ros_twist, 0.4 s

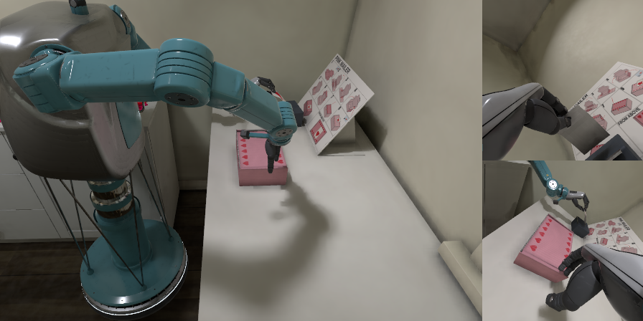R 561 -143 892, -2 -7 -100, 28 96 -7, 50, tips 15 14 124, 21 79 125, 4 79 125. L 639 321 906, 92 10 -37, -37 -4 -93, 0, tips 15 -45 123, 21 -53 125, 5 -54 125. Base. Camera 396 -835 1446, 8 79 -61, 100 -9 2

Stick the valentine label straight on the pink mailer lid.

right_twist: {linear: {x: 0.000, y: 0.000, z: 0.000}, angular: {x: 0.00, y: 0.00, z: 0.00}}
right_gripper: {position: 0.050}
right_thumb: {thumb_x: 0.000, thumb_y: 0.000, thumb_z: 0.000}
right_index: {index_x: 0.000, index_y: 0.000, index_z: 0.000}
right_middle: {middle_x: 0.000, middle_y: 0.000, middle_z: 0.000}
left_twist: {linear: {x: -0.083, y: -0.219, z: 0.027}, angular: {x: 0.00, y: -0.04, z: -0.10}}
left_gripper: {position: 0.000}
left_thumb: {thumb_x: 0.000, thumb_y: 0.000, thumb_z: 0.000}
left_index: {index_x: 0.000, index_y: 0.000, index_z: 0.000}
left_middle: {middle_x: 0.000, middle_y: 0.000, middle_z: 0.000}
cmd_vel: {linear: {x: 0.000, y: 0.000}, angular: {z: 0.000}}
